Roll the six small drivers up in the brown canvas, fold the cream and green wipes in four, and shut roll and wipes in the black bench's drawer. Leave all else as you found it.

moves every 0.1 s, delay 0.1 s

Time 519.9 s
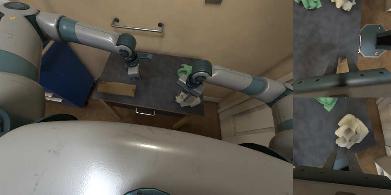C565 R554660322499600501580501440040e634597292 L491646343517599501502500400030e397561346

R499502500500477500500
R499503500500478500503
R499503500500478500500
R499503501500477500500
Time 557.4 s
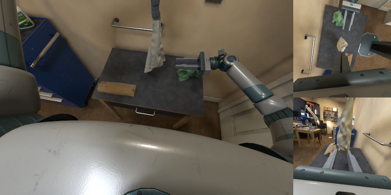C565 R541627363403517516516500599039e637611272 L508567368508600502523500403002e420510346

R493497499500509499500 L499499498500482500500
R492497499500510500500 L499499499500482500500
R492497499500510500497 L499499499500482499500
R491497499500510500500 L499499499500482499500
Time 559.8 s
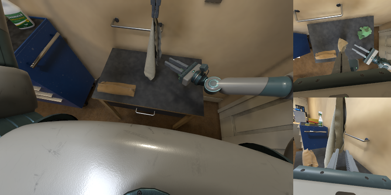C565 R528623363434517573574500567026e646575290 L508567368500600508600500491002e425498341

R495497499499509499500 L499499498500484500500
R495498498499507500500 L499499499500487500500
R497499499500505500500 L499499499500492500500
hold
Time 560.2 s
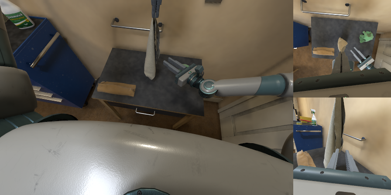C565 R527622363441518579580500560026e642576294 L508567368499600508600501509002e426496340

hold
hold
hold
hold
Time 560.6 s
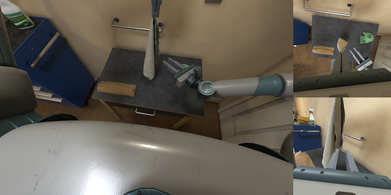C565 R527622363442518580581500559026e642577294 L508567368498600508599501511002e426496340

hold
R499499499
hold
hold
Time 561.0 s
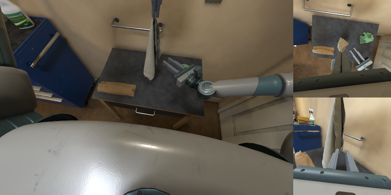C565 R527622363442518580581500559026e642577294 L508567368498600508599501511002e426496340

hold
hold
hold
hold
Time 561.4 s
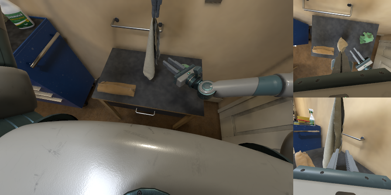C565 R527622363442518580581500559026e642577294 L508567368498600508599501511002e426496340

hold
hold
hold
hold
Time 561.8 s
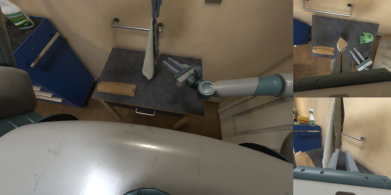C565 R527622363442518580581500559026e642577294 L508567368498600508599501511002e426496340

hold
hold
hold
hold
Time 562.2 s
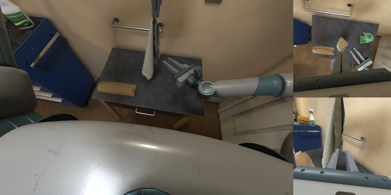C565 R527622363442518580581500559026e642577294 L508567368498600508599501511002e426496340

hold
hold
hold
hold
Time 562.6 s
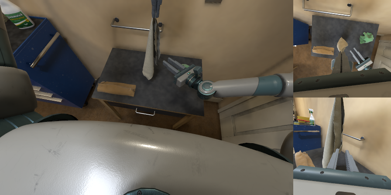C565 R527622363442518580581500559026e642577294 L508567368498600508599501511002e426496340

hold
hold
hold
hold
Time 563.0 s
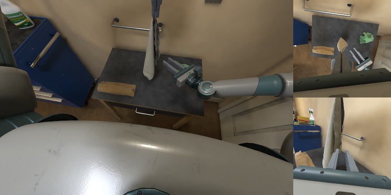C565 R527622363442518580581500559026e642577294 L508567368498600508599501511002e426496340

hold
hold
hold
hold
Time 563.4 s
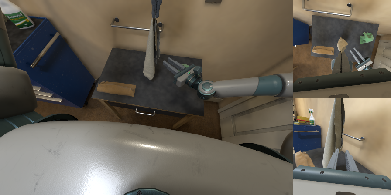C565 R527622363442518580581500559026e642577294 L508567368498600508599501511002e426496340

hold
hold
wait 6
R496498500500504500497
R494498500501509500496
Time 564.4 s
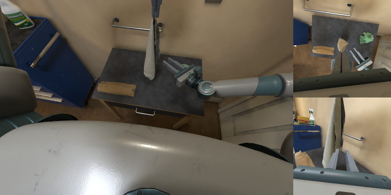C565 R527622363442518580581500559026e642577294 L508567368498600508599501511002e426496340

R490499500501515500500
R489500500501519500500 L498499499
R488500500502522501500
R488500500502523501497
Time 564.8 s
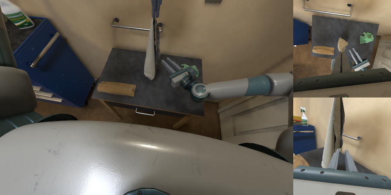C565 R524622363457517589590500544022e631586302 L508567368498600508599501511002e426496340

R488499499502524501500e442542527
R488499499502524500500e439541524
R489500503501522500500e445541515
R491501508501518500500e455539504
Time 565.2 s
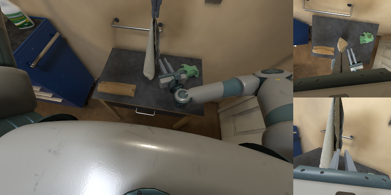C565 R520622364481514597598500519019e613600310 L508567368498600508599501511002e426496340

R495502512501512500500e472526500
R497501513e487512500
R499500509
hold
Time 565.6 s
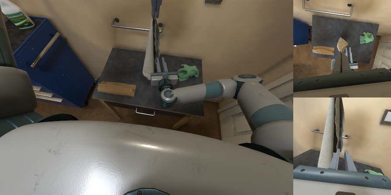C565 R518623367494514599600500506019e606607310 L508567368498600508599501511002e426496340

hold
hold
hold
hold
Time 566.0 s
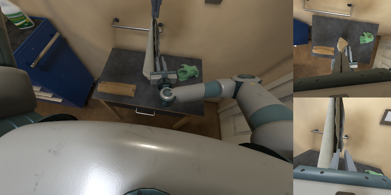C565 R518623368495514599600500506019e605607310 L508567368498600508599501511002e426496340

hold
R501499499
hold
hold
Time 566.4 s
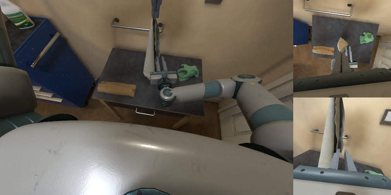C565 R518623368495514599600500506019e606607310 L508567368498600508599501511002e426496340

hold
hold
hold
hold
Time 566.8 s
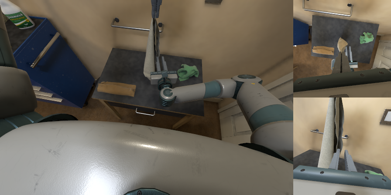C565 R518623368495514599600500506019e606607310 L508567368498600508599501511002e426496340

R498500501
R497500504
R497500507
R498501510
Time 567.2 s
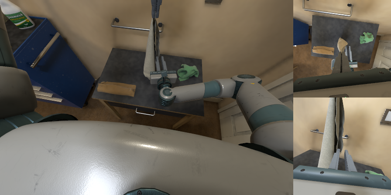C565 R518623369495514599600500506019e605607310 L508567368498600508599501511002e426496340

R498501512
R498501512
R499501511
R500500508
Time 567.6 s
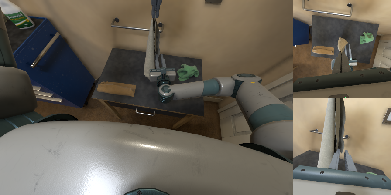C565 R517624374495513599600500505019e605606311 L508567368498600508599501511002e426496340

hold
R500499501
hold
R500499499500500500494
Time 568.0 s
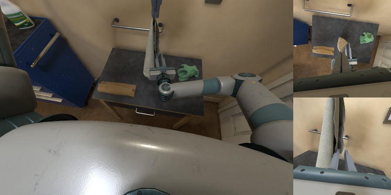C565 R517624375495514599600500506019e605606311 L508567368498600508599501511002e426496340

hold
R500499499500500500497
hold
R501499499500500500497
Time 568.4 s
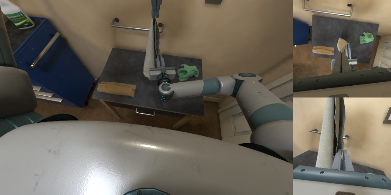C565 R517624375494514599600500506009e605606311 L508567368498600508599501511002e426496340

hold
R501499499500500500497
hold
hold
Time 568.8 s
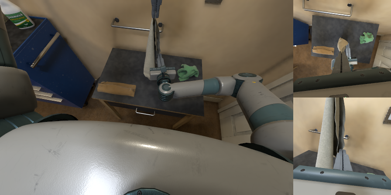C565 R518624375494514599600500506002e605606311 L508567368498600508599501511002e426496340

R500499499500500500504
hold
hold
hold
hold
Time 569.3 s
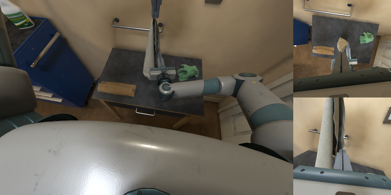C565 R518624375494514599600500506002e605605311 L508567368498600508599501511002e426496340

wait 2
R500499498500499500500
R501499498 L499499499500501500500
R502499498500497500500 L499499499500502500500
R502499498500495500500 L498500499500503500500
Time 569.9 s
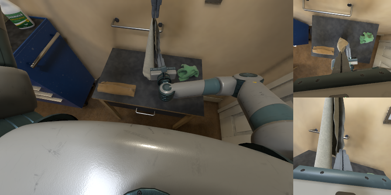C565 R518624375493514599600500507002e607605311 L507567368499600508600501510002e426496340

R503498498500493500500 L497500499501504499500
R505498498500491501500 L496500499501506499500
R507498497500489500500e530480492 L495500500501507499500
R507498496500487500500 L495500500500509500500
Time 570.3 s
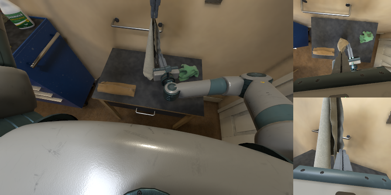C565 R520624375484514598599500516002e614601308 L506567368500600509600500504002e424497341

R508497496500485500500 L494501500500510500500
R509497496499483500500 L493502500501511500500
R510497496499482500500 L493502500501511499500
R510496496500481500500 L493502500501512499500
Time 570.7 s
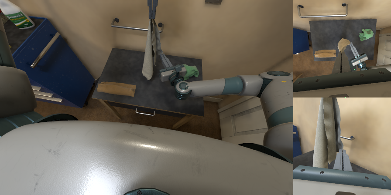C565 R523623374467514593594500534002e627592303 L504568369501600509600499491002e421499341

R510497496500481500500 L492502501501512499500
R510497496500481500500 L492503501501512499500
R510496496499481500500 L493503501500512499500
R509496495499481499500 L493503500500512500500e492506501
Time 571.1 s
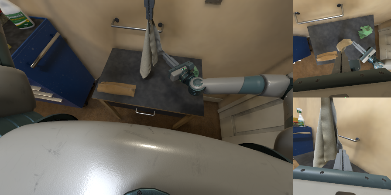C565 R525622373450514585586500551002e636586298 L502569369504599510598498479002e417501341

R509495496500482499500 L493504500501512500500
R509495495500482500500 L493504500501512500500
R509494495500482500500 L492504500501512499500
R508495495499481500500 L492504501501512499500
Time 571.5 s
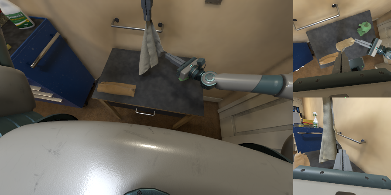C565 R529620372431514571572500570002e646580287 L500571370506599510593498464002e413503342

R506495495500483499500 L493503501500510499500
R506498497499487498500 L495503500500509499500
R506499498500490498500e491559466 L496502500500507500500
R508498498500490499500 L496503499501508500500
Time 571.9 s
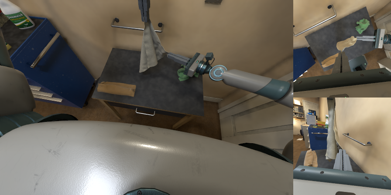C565 R531619371420516559559500581002e648587279 L498572370508599509589497454002e411506342

R509497497500487500500 L495504500501509500500
R509494496500484500500 L494504500501511499500
R509492496501483500500 L493505501501512499500
R507491496501482500500 L493506501501512499500
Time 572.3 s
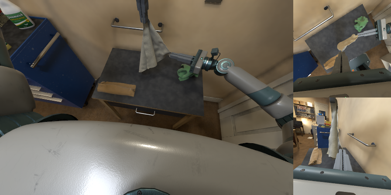C565 R534619371413517545546500589002e643605271 L497573371509599509583498445002e409508342

R507491496500482500500 L494506501500512499500
R507491496500481500500 L495506500500512499500
R507491496500481500500 L495506500501512499500e494507501
R507491495500484498500 L494506500501512499500
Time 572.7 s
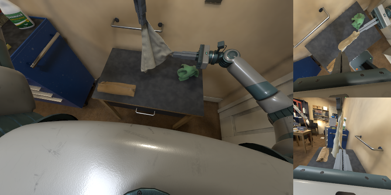C565 R537616370405517526526500596002e639608274 L495576371511599508575497433002e406511343

R507491495499490493500 L494506500501512499500
R507491495498496488500 L495506499501512499500
R507491496497499485500 L496506499501512499500
R507491496497500484500 L496507500501512500500
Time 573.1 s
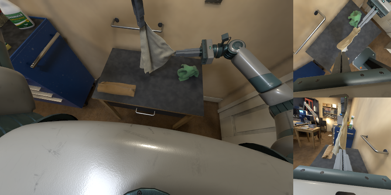C565 R540614368404525515516500599002e639603280 L494578371514599508564497424002e403513342

R507492497498500484500 L495507500501512500500
R506492497498500484500 L495508501501512499500
R506491497498500484500 L496508500500512499500
R506490497497500484500 L496508500500512499500
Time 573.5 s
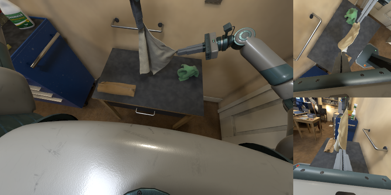C565 R542611368411543514516500599002e643593283 L492581372515599507553498415002e401517343

R506491496497500484500 L497507499501513499500
R505491496497499484500 L497507500501513499500
R505490497498499484500 L497508500501512499500
R504490497498500484500e498471518 L497508500501512499500
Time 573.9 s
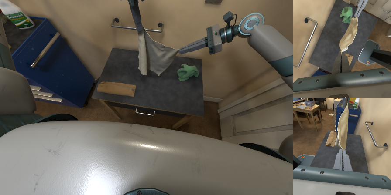C565 R544608367421561512515500599002e644581289 L491584372517598504538498408002e399521343

R504490497498500484500 L497508500501512499500
R504490497498500484500 L498509499501512499500e498507501
R504490496497500484500 L498509499501512500500
R504490496497500484500 L499508499501512500500
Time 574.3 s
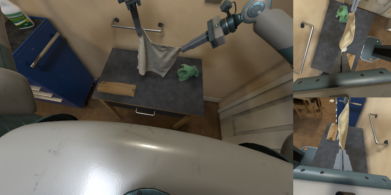C565 R546605366432573511515500599002e644574293 L491587372518598503526498404002e398523343

R504490497497500484500 L499508500501512499500
R504490497498500484500 L499508500501512499500
R503490497498500484500 L499509500500512499500
R503490497498500484500 L499509499500512499500
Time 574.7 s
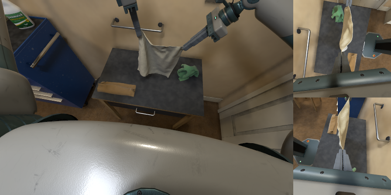C565 R547602365447584509516500599002e641566299 L491590373519598501512499401002e397525344

R502490497497499485500 L500509499501512499500
R503490497497500485500 L500508499501512499500
R502491497498500486500 L500508499501511499500
R502491497498500487500 L501506499501509499500
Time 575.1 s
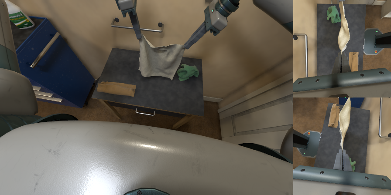C565 R548599365462593506515500599002e636558305 L491593373520598499498499400002e397529344

R501492497499500489500 L501505499501508500500
R501493498499500491500 L501504499500507500500
R501495498499500493500 L500504499500506500500
R501496498499500494500 L500503499500505500500
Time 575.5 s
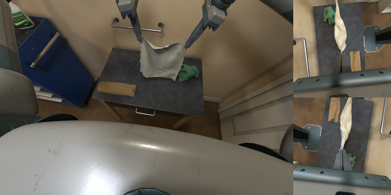C565 R549597364474597504516500599002e632552310 L491595373520598497489500401002e397531345

hold
R500497498499499497500 L500500499
hold
hold
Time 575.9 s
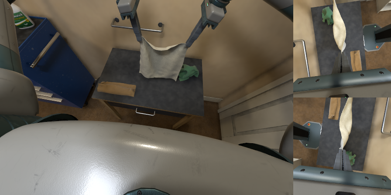C565 R549596364479598503515500599002e630550312 L491596373520598497485500401002e398532345

R500499499500500500500
hold
hold
hold
hold
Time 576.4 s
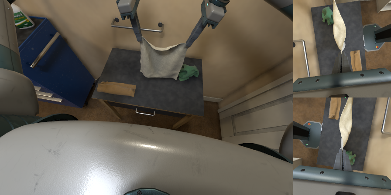C565 R549596364479598503515500599002e629550312 L491596373520598497485500401002e398532345

L501499498
hold
hold
hold
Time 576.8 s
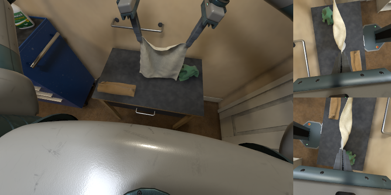C565 R549596364479598503515500599002e630550312 L491596373520598497485500401002e398532345

R500499496 L499499497
R500499493499500500500 L499499493499501500500
R501499487498500501500 L498499488498501500500
R503499481497500501500 L497500482497501500500
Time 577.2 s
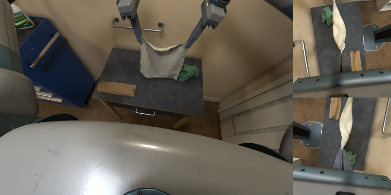C565 R549596362479598502515501599002e630550312 L491596371520598496485499401002e397532345

R504500476496500501500e509499492 L497501478496500500500e496499498
R505500474495500501500 L496501475495500500500
R504499472495500501500 L496501474495500501500
R505499472495500500500 L496502473495500501500
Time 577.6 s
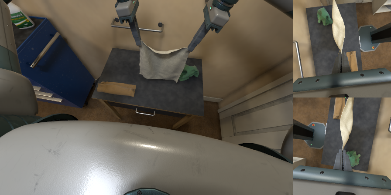C565 R551597355478598498515505599002e633550309 L490597365520598492485495401002e396532344

R504500470494500500500 L497503471494501501500
R503502468493500501500 L497504469494501501500
R502503465493500501500 L497504467493500501500
R502504464493500501500 L497505465493500501500
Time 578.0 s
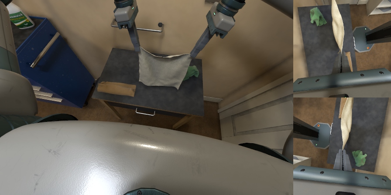C565 R552597346477597492515512598002e636550306 L489598355519597485484488402002e394532344

R501504463493500501500 L498505464493500501500e498505500
R501504464493500501500 L498506464493500501500e498504500
R500504464493500501500 L498506465493500501500e499503500
R500504465493500501500 L498506465493500501500
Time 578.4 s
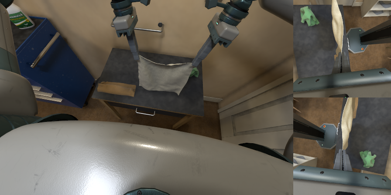C565 R553599332476596484515520597002e640552302 L488601342518596477485480403002e393534343

R500505467493500501500 L497507467493500501500
R499506469494499501500 L497507469494500501500
R498507470494499501500 L497508470494500501500
R498507471494500501500 L498508471494501501500
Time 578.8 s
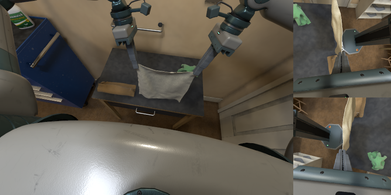C565 R553601323475594478515527595002e642554299 L488603333517594471485473405002e392535343

R498507473495500501500 L498507472495500500500
R498506475495500501500 L498507475495500500500
R498504480 L498505480
R498503486497500500500e502500498 L499503486497500501500
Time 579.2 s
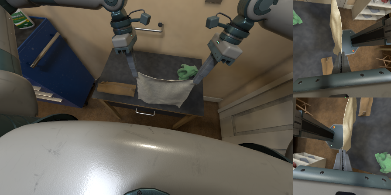C565 R552604314474592472514533593002e644557297 L487606324516592465485467407002e391539344

R499502493 L499502493
R500502498 L500502498
R500503502500500500500 L500504502500500500500e502500501
R501506505501500500500 L501506505
